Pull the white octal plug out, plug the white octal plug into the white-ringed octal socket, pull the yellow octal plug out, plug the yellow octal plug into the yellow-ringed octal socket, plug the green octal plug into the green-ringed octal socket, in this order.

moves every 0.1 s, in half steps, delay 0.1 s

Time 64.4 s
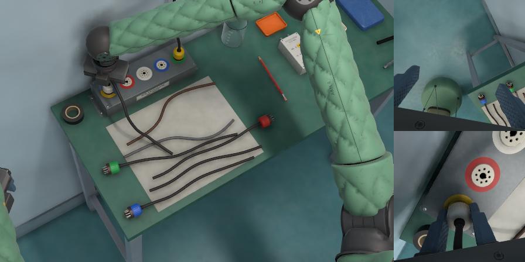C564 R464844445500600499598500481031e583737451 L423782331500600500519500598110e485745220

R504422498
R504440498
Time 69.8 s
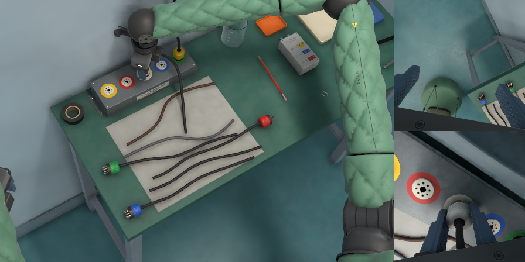C564 R488844461500600500519500598031e612757469 L423782331500600500519500598110e485745220

hold
hold
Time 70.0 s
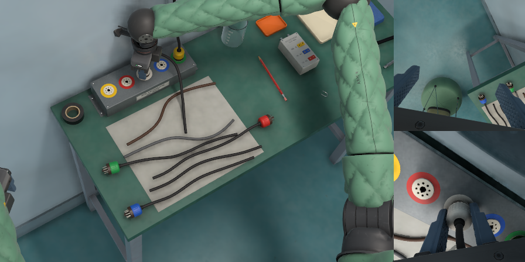C564 R488844461500600500519500598031e612757469 L424782330500600500519500598110e485745220

R502494497
hold
hold
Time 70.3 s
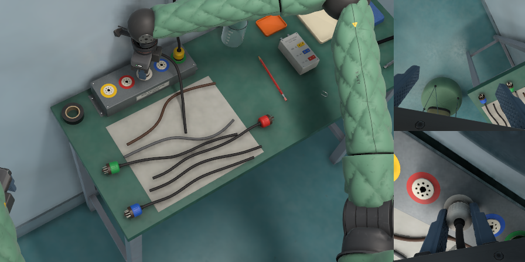C564 R488844461500600500519500598031e612757469 L424781330500600500519500598110e485745220

hold
R501496498
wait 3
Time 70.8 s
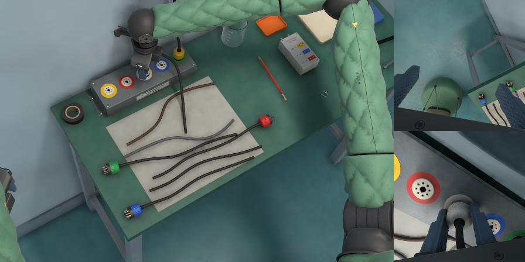C564 R488844461500600500519500598031e612757469 L424781330500600500519500598110e485745220

R502496497500500500529
hold
